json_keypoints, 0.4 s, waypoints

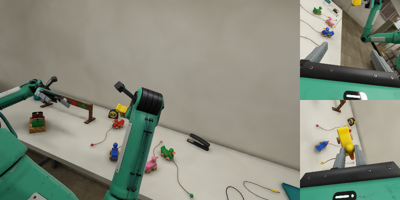R 520 -388 1177, 69 52 -51, 64 -10 76, 23. L 559 32 1066, -21 -97 -13, -86 12 49, 110. Camera -38 -616 1451, 90 25 -35, 33 -93 17
{"right": {"points": [437.5, -449.7, 1238.6, 506.2, -385.7, 1160.8, 533.7, -389.8, 1193.7]}, "left": {"points": [583.2, 148.8, 1081.3, 502.5, 40.0, 1097.9, 614.6, 24.7, 1033.8]}}

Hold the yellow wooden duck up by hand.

{"right": {"points": [458.3, -434.4, 1269.5, 516.7, -340.9, 1220.9, 526.3, -339.6, 1239.5]}}
